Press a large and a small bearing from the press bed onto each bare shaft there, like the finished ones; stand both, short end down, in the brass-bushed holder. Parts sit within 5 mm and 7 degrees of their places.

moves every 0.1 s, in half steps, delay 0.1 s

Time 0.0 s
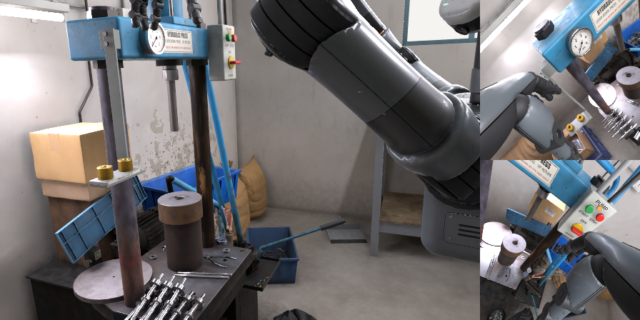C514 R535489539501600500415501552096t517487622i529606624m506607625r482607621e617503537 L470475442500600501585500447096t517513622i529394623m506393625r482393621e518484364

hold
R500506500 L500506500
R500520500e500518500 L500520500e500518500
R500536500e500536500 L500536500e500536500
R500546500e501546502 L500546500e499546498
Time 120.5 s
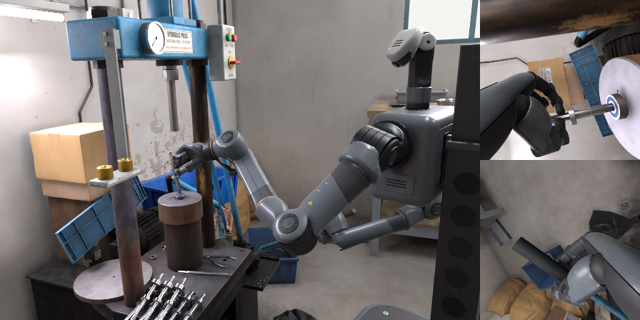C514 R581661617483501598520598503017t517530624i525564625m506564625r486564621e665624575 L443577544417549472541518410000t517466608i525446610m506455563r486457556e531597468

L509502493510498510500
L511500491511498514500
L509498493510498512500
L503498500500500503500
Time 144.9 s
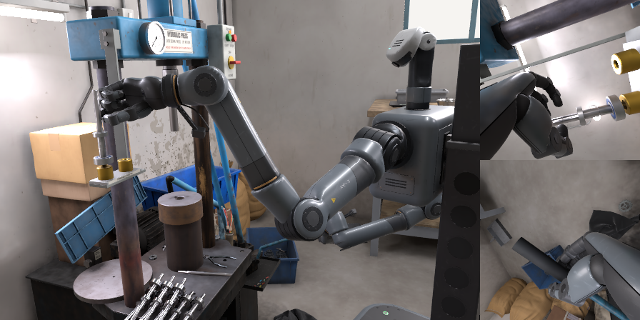C514 R581661617483501598520598503017t517530624i525563625m506564625r486564621e665624575 L432519436419531449558522421017t517477608i526431609m506456575r487460566e531581447

L547488524
L546490512
L538492493
L525496480
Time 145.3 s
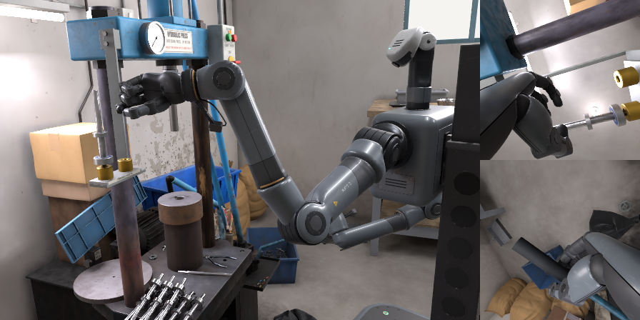C514 R581661617483501598520598503017t517530624i525563625m506564625r486564621e665624575 L442516440419530449558522421017t517477608i526430609m506456575r487460566e533583447

L511498476
L503500482
hold
hold
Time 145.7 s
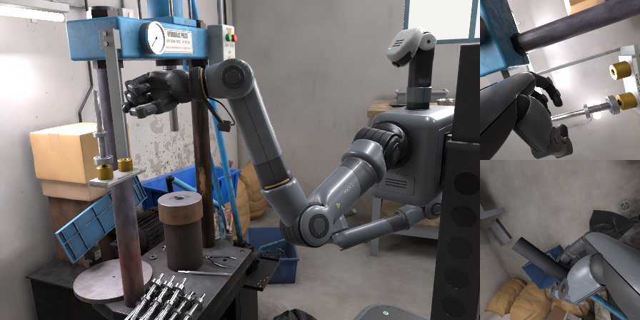C514 R581661617483501598520598503017t517530624i525563625m506564625r486564621e665624575 L445516436419531449558522421017t517477608i526430609m506456575r487460566e533583446

L500498500
Lt502499500i500498501
Lt521488503i501486506m500500511r500501504
Lt541469498i504459506m500479540r500496526
Lt547450485i506438492m500430547r498461551
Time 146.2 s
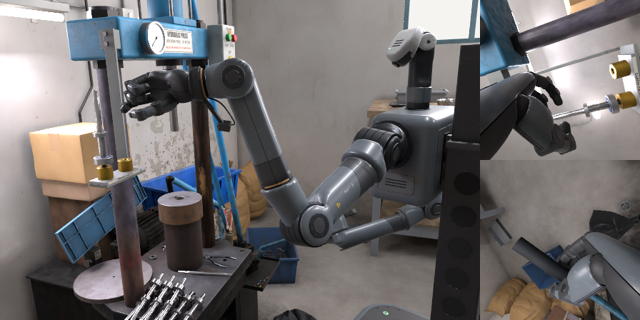C514 R581661617483501598520598503017t517530624i525563625m506564625r486564621e665624575 L445516436419531449558522422015t537467611i527415616m506456590r487461573e533583446

Lt530440470i505447485m500398519r493409536
Lt501446467i504467481m500415492r491402505
Lt490467478i501489491r493431479
Lt492488492m500489492
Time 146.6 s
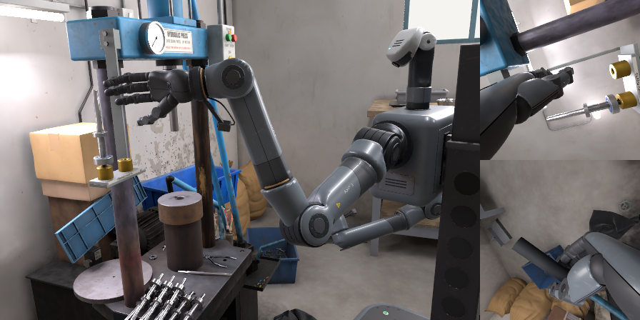C514 R581661617483501598520598503017t517530624i525563625m506564625r486564621e665624575 L445516436419531449558522422027t565402577i533362601m506355609r479363604e533583446

Lt495500503i500504504m500515510r500498499
Lt493510512i499510509m500569516r504541521
Lt485516516i497522517m500602483r508591507
Lt477518514m500585448r508599463
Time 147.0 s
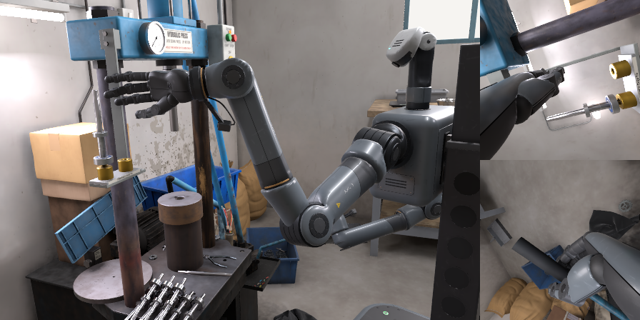C514 R581661617483501598520598503017t517530624i525563625m506564625r486564621e665624575 L445516436419531449558522422007t558405583i532368607m506396626r481380615e533583446

Lt481512508m500542445r505564443
Lt488507502i499509505m500508470
Lt495504501i499507503
Lt498503501m500499494r500500494
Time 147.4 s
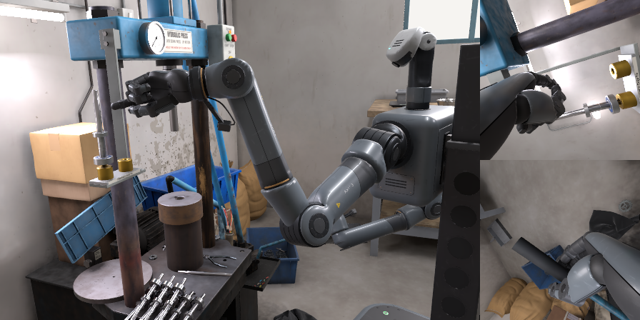C514 R581661617483501598520598503017t517530624i525563625m506564625r486564621e665624575 L445516436419531449558522421000t536421594i530388620m506461569r487464564e533583446

L504504502t499502501r500499496
L512516506501500494500
L524534511502502490500r500499498
L539552517503502485500
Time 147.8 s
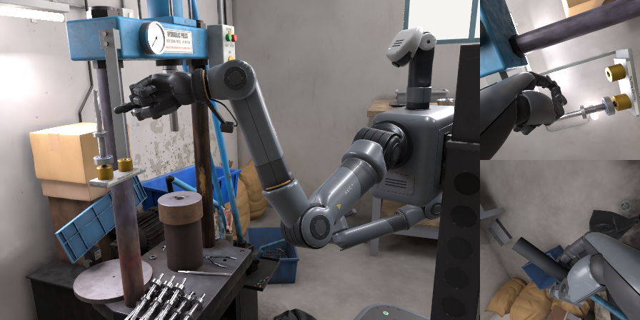C514 R581661617483501598520598503017t517530624i525563625m506564625r486564621e665624575 L448520437420534450558521421000t535423595i530390621m506460565r487463560e535586446

L547568524507502479500
L543574532511504478500
L528574542514506479500
L504574553515506480500
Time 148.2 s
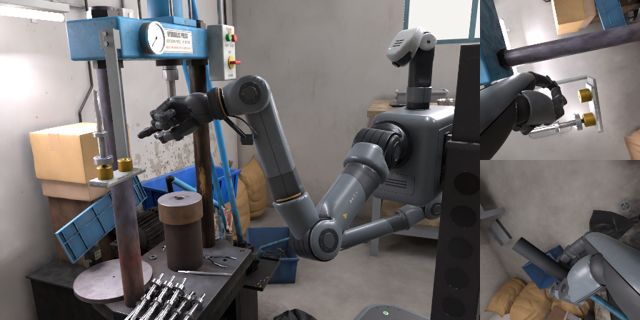C514 R581661617483501598520598503017t517530624i525563625m506564625r486564621e665624575 L456536444425548455559518421000t535423595i530390621m506460564r487462559e540594449

L488574561518508481500
L483574568518508481500
L485576571518508481500e505528535
L489578570517508479500
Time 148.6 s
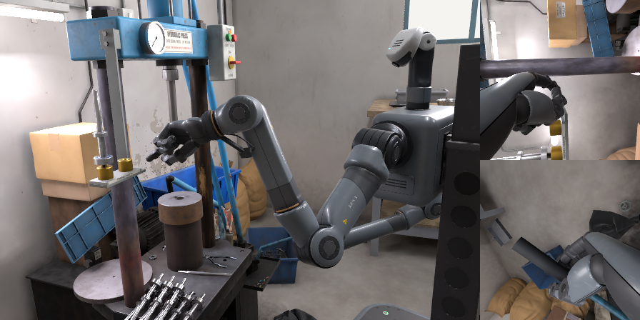C514 R581661617483501598520598503017t517530624i525563625m506564625r486564621e665624575 L453553459431564466557520420000t535423595i530390621m506460564r487462559e542601455

L494580569514510476500
L500580567511510476500
L499582562511510476500
L493586555512510477500
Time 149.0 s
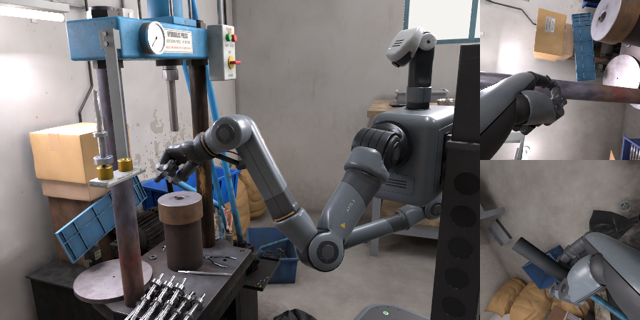C514 R581661617483501598520598503017t517530624i525563625m506564625r486564621e665624575 L452571474441578478555518418000t535423595i530390621m506460564r487462559e545606460

L485590545512510477500
L476594537511510478500e507516525
L471596534511510481500
L470596539512510483500
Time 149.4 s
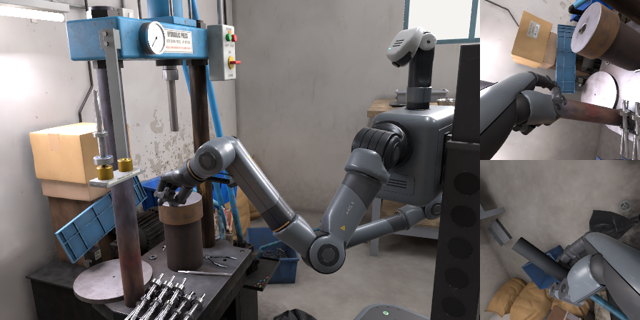C514 R581661617483501598520598503017t517530624i525563625m506564625r486564621e665624575 L448591483453588489551517416000t535423595i530390621m506460564r487462559e547610465

L477594544510508484500
L480590552509506485500
L481586556507506487500
L482586561506504485500
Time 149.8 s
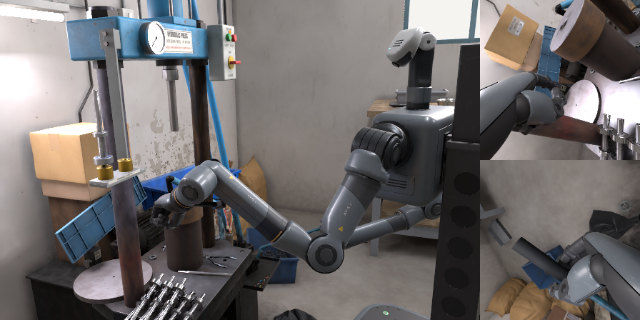C514 R581661617483501598520598503017t517530624i525563625m506564625r486564621e665624575 L443609492462593497549517414000t535423595i530390621m506460564r487462559e547612469

L483588562503500485500e494506538
L483586565500498484500e491504543
L483584565499498486500
L479578563499500486500
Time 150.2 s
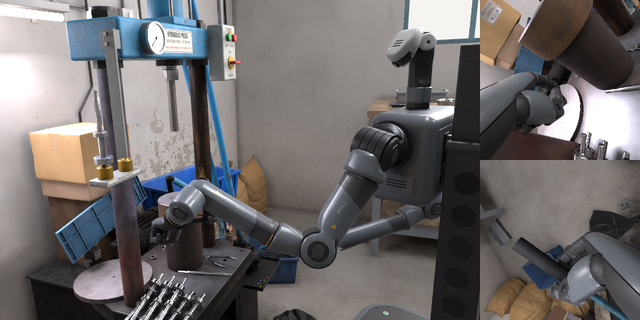C514 R581661617483501598520598503017t517530624i525563625m506564625r486564621e665624575 L440628506474597499550513414000t535423595i530390621m506460564r487462559e546613476

L475572558502502486500
L472562551504506489500
L473552542505510493500
L472538535507512497500
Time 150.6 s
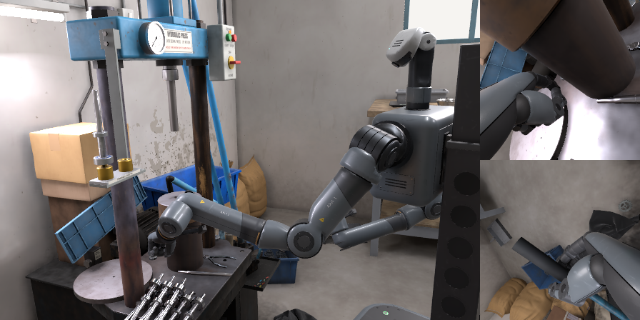C514 R581661617483501598520598503017t517530624i525563625m506564625r486564621e665624575 L434645520484599502548509413000t535423595i530390621m506460564r487462559e537608485

L474526531507510499500
L477518529
L480512523503502500500
L487506518
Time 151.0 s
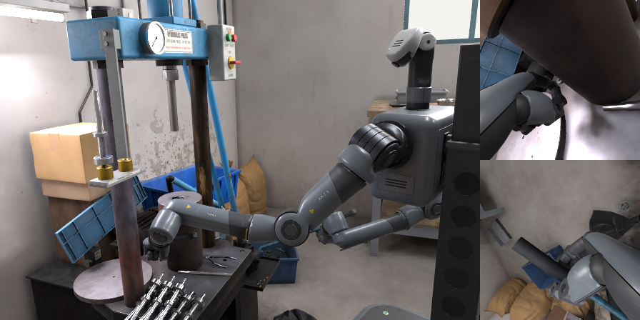C514 R581661617483501598520598503017t517530624i525563625m506564625r486564621e665624575 L429649525485599506544512411000t535423595i530390621m506460564r487462559e532603489

L492502512
hold
L498500501
L500500500
hold
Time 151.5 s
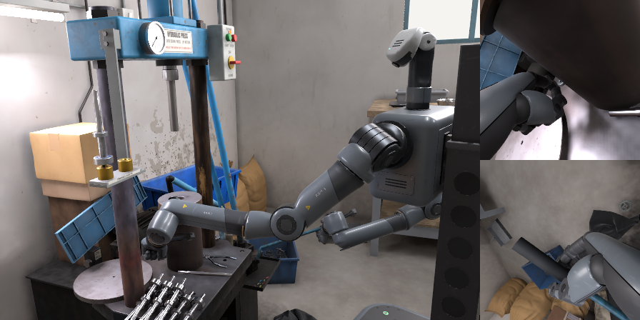C514 R581661617483501598520598503017t517530624i525563625m506564625r486564621e665624575 L427650528485599507543513411000t535423595i530390621m506460564r487462559e529601491

hold
L498500501500502503500
L497502505
L495502507501502504500
L493500508501504504500
L495502509501504504500
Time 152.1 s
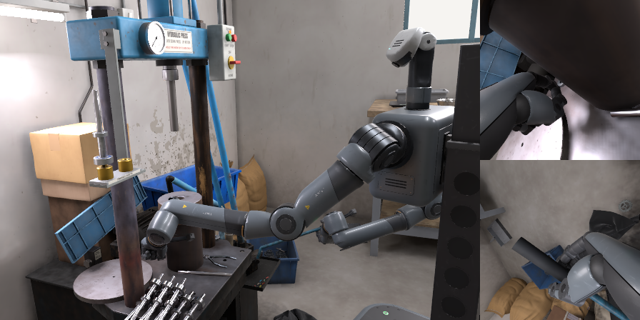C514 R581661617483501598520598503017t517530624i525563625m506564625r486564621e665624575 L426650529483598507542514410000t535423595i530390621m506460564r487462559e529600491

L493502508501502504500
L495504507501502504500
L493502508501504504500
L495502509501504504500
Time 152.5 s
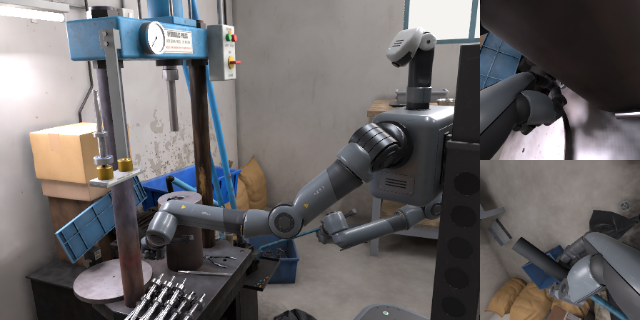C514 R581661617483501598520598503017t517530624i525563625m506564625r486564621e665624575 L425651531480598508539516409000t535423595i530390621m506460564r487462559e528599492

L493500508501504504500
L495502507501504504500
L493502508502502506500
L495504509502504506500
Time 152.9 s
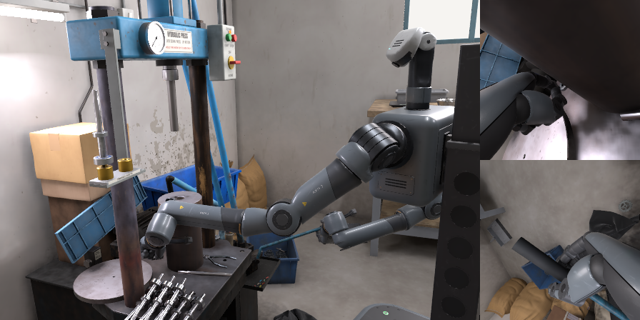C514 R581661617483501598520598503017t517530624i525563625m506564625r486564621e665624575 L423651532477597509536517408000t535423595i530390621m506460564r487462559e527598493

L496504508499506506500
L495502507499504506500
L493502508502504506500
L493504508502506506500
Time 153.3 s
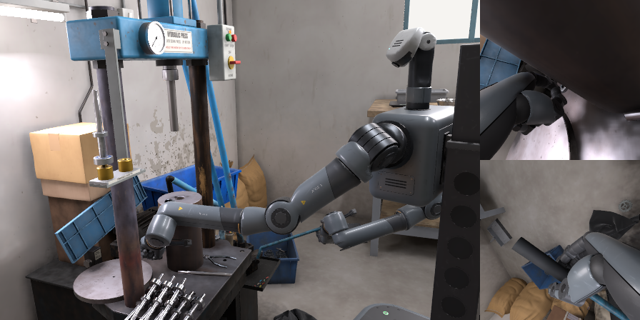C514 R581661617483501598520598503017t517530624i525563625m506564625r486564621e665624575 L422652534473596511532520407000t535423595i530390621m506460564r487462559e526596494

L495504507501506504500
L496504508501506504500
L496502508502506506500
L495504507501506507500
